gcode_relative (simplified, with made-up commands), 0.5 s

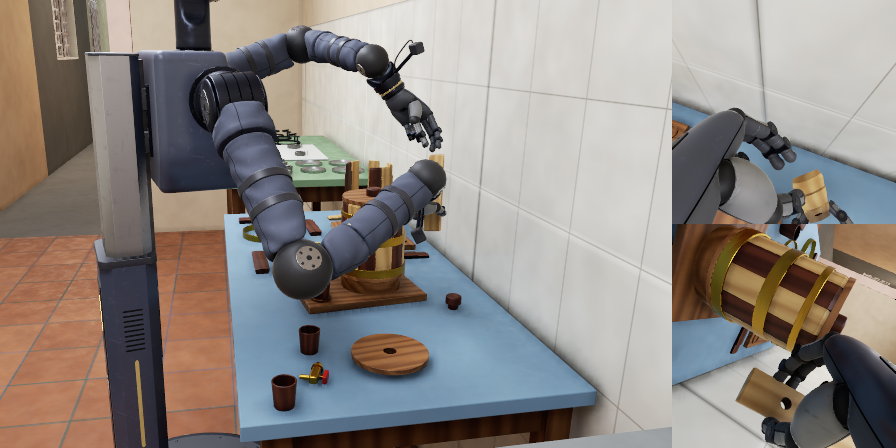R 507 -213 230, 86 33 -40, -43 88 -19, 33, tips 15 22 124, 24 70 125, 6 70 125, -10 43 56, -22 42 51. L 535 -148 372, 3 -60 -80, -88 -39 26, 27, tips 15 -26 125, 24 -68 125, 7 -68 125, -10 -40 66, -21 -39 60. Base. Camera -213 -1278 559, 40 87 -27, 91 -41 2

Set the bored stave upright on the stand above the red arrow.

T1 G91 G1 X0.2 Y0.4 Z0.0 A-0.2 B-0.2 C0.4 S18.0
T2 G91 G1 X0.7 Y-2.9 Z-4.5 A0.0 B0.0 C0.0 S17.4
T2 M100 (thumb) -0.2 -5.9 0.0
T2 M100 (index) 0.0 4.9 0.0
T2 M100 (middle) 0.0 4.0 0.0
